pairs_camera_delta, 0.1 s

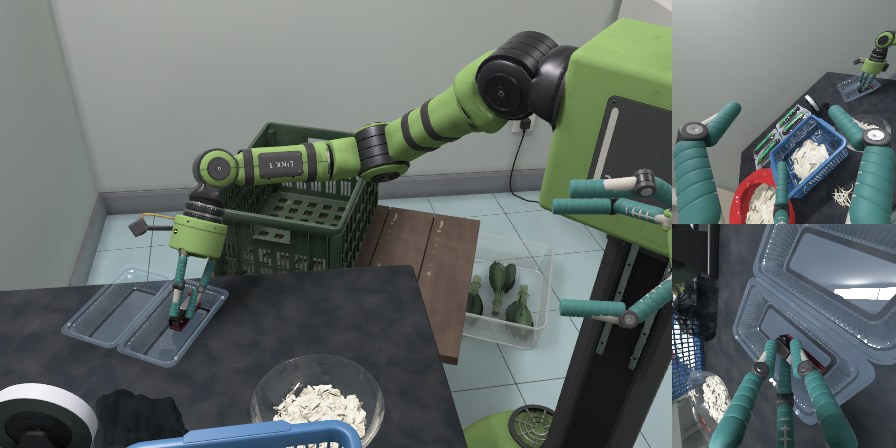R -247 135 1057, -23 97 -3, -67 -14 73, 18. L 179 8 534, -98 -1 19, 18 -41 89, 102. Camera 1524, 0 -80 -59

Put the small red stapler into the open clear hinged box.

R: position x=+0 y=+5 z=+4 grip=+12 | L: position x=+0 y=+0 z=+0
